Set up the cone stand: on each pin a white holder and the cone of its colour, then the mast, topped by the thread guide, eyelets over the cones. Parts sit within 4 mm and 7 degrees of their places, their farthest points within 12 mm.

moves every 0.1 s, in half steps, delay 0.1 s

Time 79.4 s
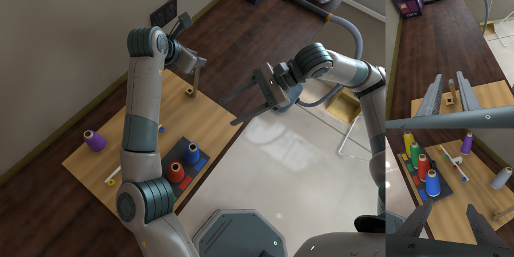C566 R538653329432571481473500596074e661641351 L515640371549571551573500431030e483626258

hold
hold
hold
L503512497500498500500
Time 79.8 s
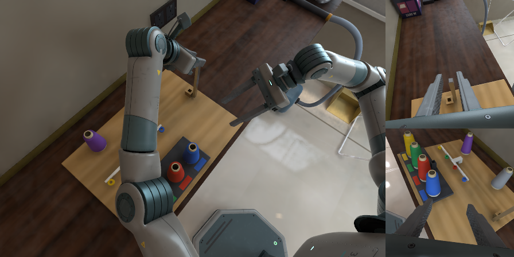C566 R538654329432571481473500596074e660641351 L514640371549571551572500431030e482626258

L504530500
L508560503
L512580508500498500500
L515590509
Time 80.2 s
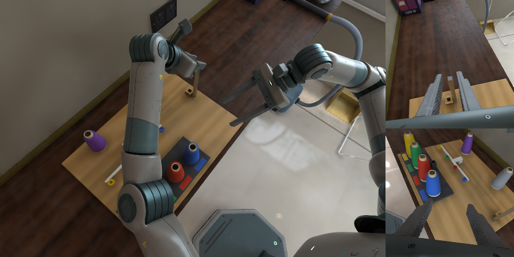C566 R538654329432571481473500596074e660641351 L515647372549571551573500431030e483629257

L515584511
L512562508
L508538503
L504518500
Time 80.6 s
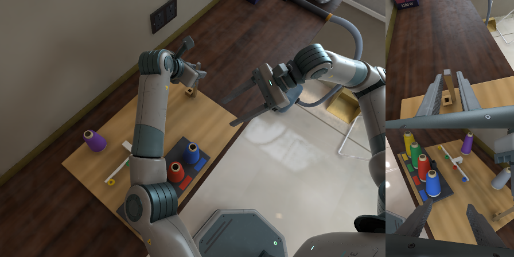C566 R538654329432571481473500596074e660641351 L517660374549571551573500432030e485637257

L501510497501498502470
hold
hold
L498502496500500500500
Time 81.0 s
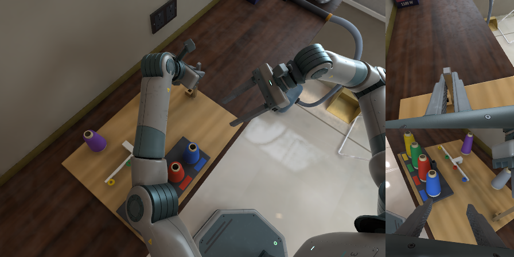C566 R538654329432571481473500596074e660641351 L518662374548571552573500432011e485638257

L498500494
L495496487
L489488474
L476478447
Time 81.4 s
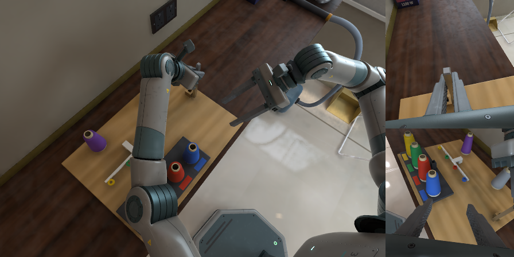C566 R538654329432571481473500596074e660641351 L517662373548571552573500432011e485639257

L465468421500498500500e444530449
L457466396
R498498494502498499508 L455468385501498497500
R485502495503496501500 L452472379499498498500
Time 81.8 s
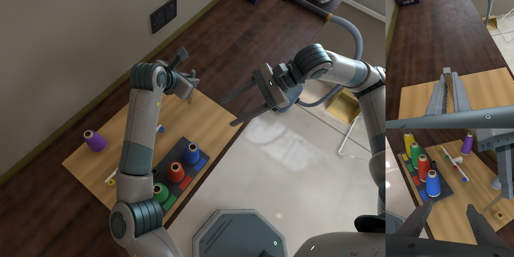C566 R538654329432571481473500596074e660641351 L511657361547571553574501433011e476643249

R468506491501492502500 L451474375499498498500
R436516487501486502500 L451474375500498500500
R408524482501480502500 L450476374e440528412
R384532476502476504500 L451476375500498500500
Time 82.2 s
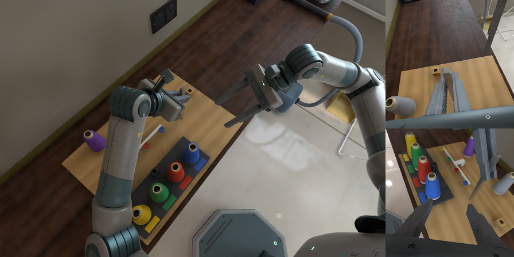C566 R531655328433570477468500595077e655644352 L503653341546571554576501435011e463649234

R374536472502474504500 L450478374
R371536471502472504500 L450476374497498499500
R369536472502472504500 L453476375499498498500
R369534472502472506500 L453478375
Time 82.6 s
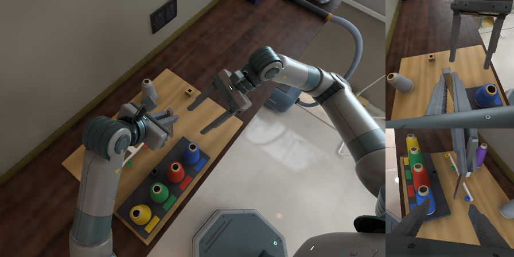C566 R510662324436569467453499588082e632653353 L494650321545571555577501436011e453653219

R369536472502472506500 L453480375500498500500
R370536474502472506500 L454482378
R370538474502472504500 L458488388499498498500
R372540473502472504500 L466496412
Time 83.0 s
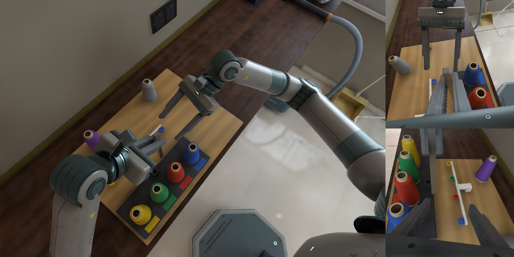C566 R488668320441568456439497579082e608657351 L486647301544571556578501437011e446654201

R374542472502472506500 L477502440
R379542474502474506500 L489502468500500500500
R390544474502476506500
R415540479503482503500
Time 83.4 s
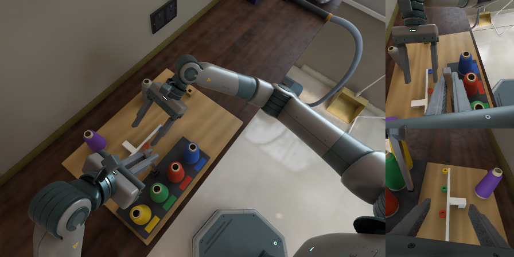C566 R467675316448567447426496567082e585658344 L482648291544570556578500438011e443655190

R446534483503488501500 L503498497
R473518492
R491508495
hold
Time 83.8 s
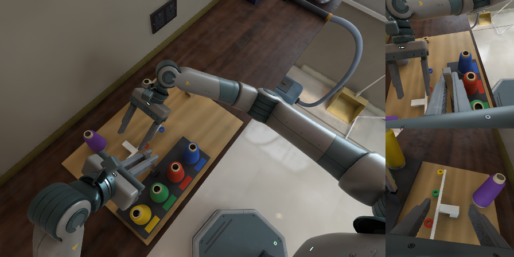C566 R457681313451567444421495562082e572656338 L482648291544570556578500438011e443655189

hold
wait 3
R503498501 L503498501
R505496502
Le505504511
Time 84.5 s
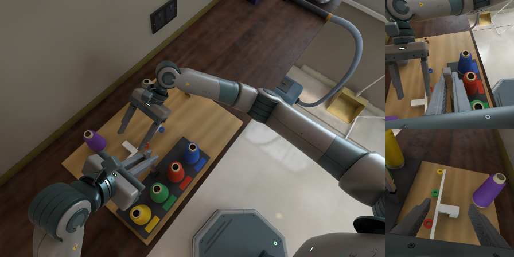C566 R457681313451567444422494562082e572657338 L482648291544570556578500438011e443655189

hold
R502498499
hold
hold
R500512494499500503500 L504504500498500501500
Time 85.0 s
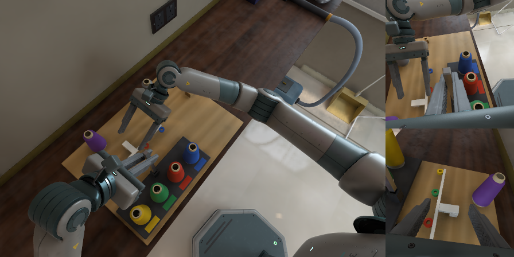C566 R457681313451567444422494562082e572657338 L482648291544570556578500438011e443655190

R495526487 L504512500
R489548479 L504522500
R483558475 L504528498
R484550476 L502534499
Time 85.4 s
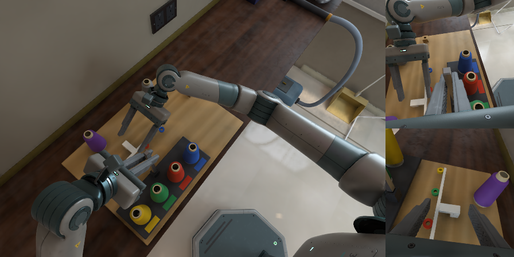C566 R456685312450566444422494562082e572659337 L482650291544571555578500438011e443656190

R488534481 L502546499
R492516492 L503550501
R497510499500502500460 L503556501
R498506501500502500460 L503558503
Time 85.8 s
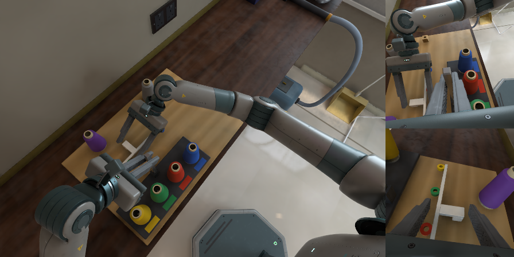C566 R454691308450566444422494562082e570662334 L482652291544570557578501438011e444658188

R500504500500502500460 L503556503
R502504499500500500490 L503546503
R504504498500500500490
R502504499500500500490
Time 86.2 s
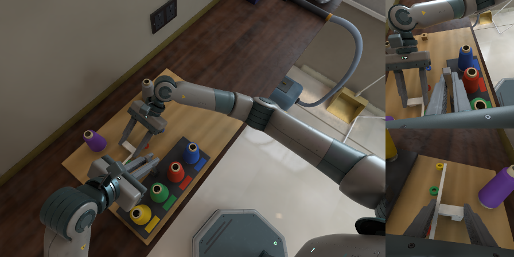C566 R454692309450566444422493562058e570662334 L482656291544570556578501438011e444660186

hold
hold
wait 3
L503536503
L503538503
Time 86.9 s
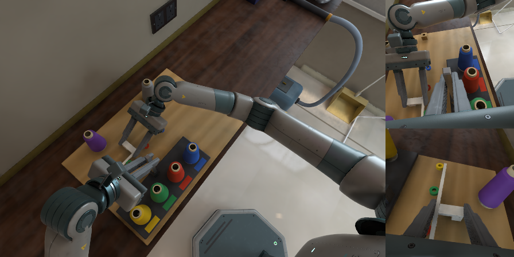C566 R454692309449566444422493562058e570662334 L482656291544570556578501438011e444660186

L503542503
L505542502
hold
hold
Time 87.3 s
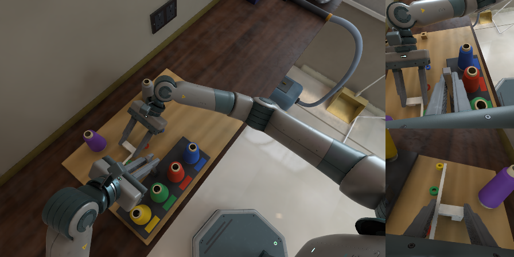C566 R454692309449566444422493563058e570662334 L482657291544570556578501438011e445661186

hold
L503534503
hold
hold
L505536502
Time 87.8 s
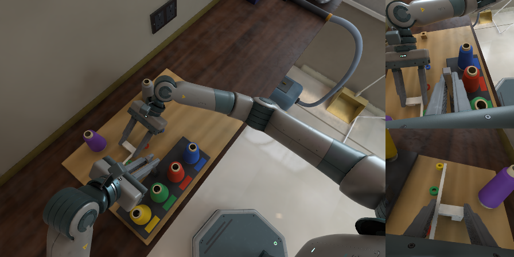C566 R454692309449566444422493562058e570662334 L482658291544570556578501438011e445661186

L505538502
L505542502
L503542501
hold
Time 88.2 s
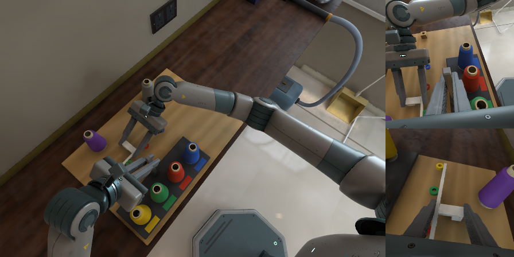C566 R454692309449566444422493563058e570662334 L482658291544570556578501438011e445662186

hold
hold
L503520503
L503502503
L505498502e502498516
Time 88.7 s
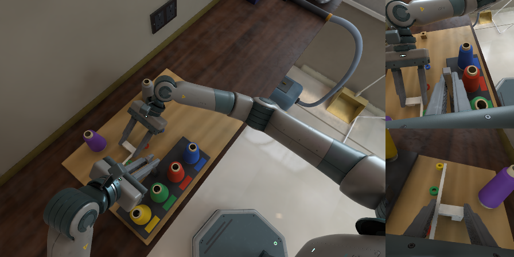C566 R454692309449566444422493563058e570662334 L482658291544570556578501438011e445662186

L504496500
hold
hold
hold
L504496498500502500533
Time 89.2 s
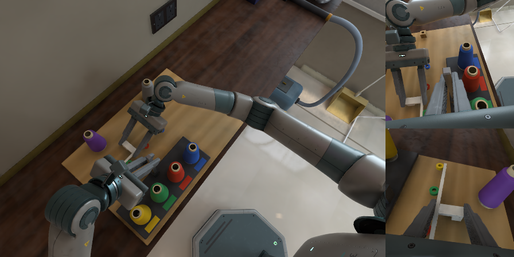C566 R454692309449566444422493562058e571663334 L482658291544571555578500438011e445662187

L502498499
hold
hold
R504496498
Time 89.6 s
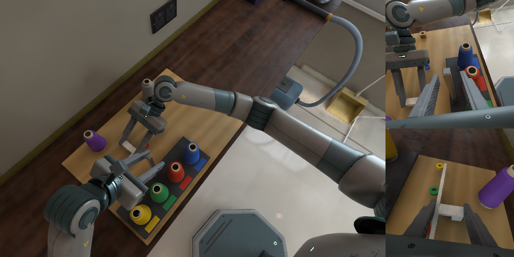C566 R454692309449566444422493563058e571662334 L482658291544571555578501437044e445661187

R504482498 L502498499
R504452498 L499496492500498500500
R504414498499500498500 L491492482500496500500
R504384498 L478488462500492500500
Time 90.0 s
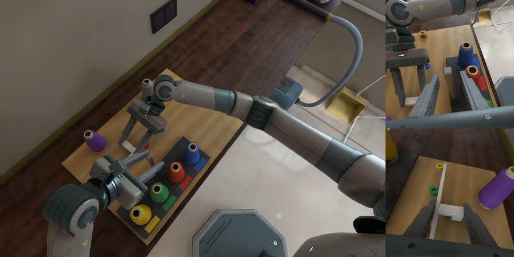C566 R454690309450566444422493563058e571661334 L482658291544571555578500437044e445661187

R505368496 L461482436500488500500
R510360492 L451480412500484500500
R516360487497500499500e482440514 L447480392500480500500
R526360479e486442514 L445484382500476500500
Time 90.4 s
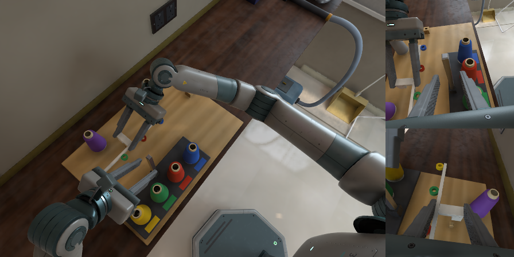C566 R454670308450566444422494563058e569651338 L476656283540571558582500442044e443660177

R535366468 L445490378500474500500
R550374458497500499500 L434494387500472500500
R563386444 L417496402498470501500
R577402434497498497500 L398496425498470501500
